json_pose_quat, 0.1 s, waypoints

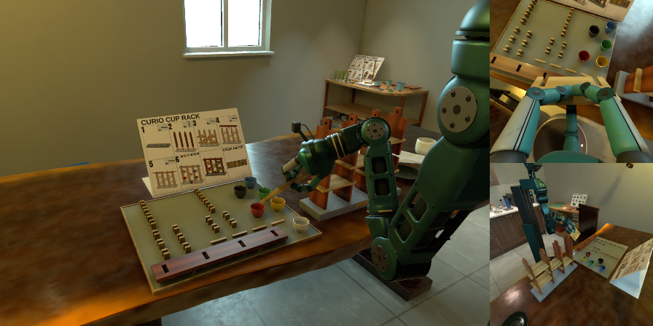R 393 -252 222, 57 -30 -77, -71 -65 -28, 2, tips 0 -6 148, 6 3 148, -13 8 151. Base. Camera 250 531 605, 30 -87 -39, -94 -34 2
{"arm": {"position": [0.393, -0.252, 0.222], "rotation": [0.006, 0.841, -0.420, 0.342], "gripper": 0.002, "thumb": [0.000, -0.006, 0.148], "index": [0.006, 0.003, 0.148], "middle": [-0.013, 0.008, 0.151]}, "base": [0.000, 0.000, 0.000]}

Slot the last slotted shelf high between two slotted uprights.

{"arm": {"position": [0.353, -0.290, 0.223], "rotation": [0.026, 0.811, -0.434, 0.392], "gripper": 0.026, "thumb": [0.000, 0.014, 0.134], "index": [-0.022, -0.012, 0.123], "middle": [0.022, -0.012, 0.122]}}
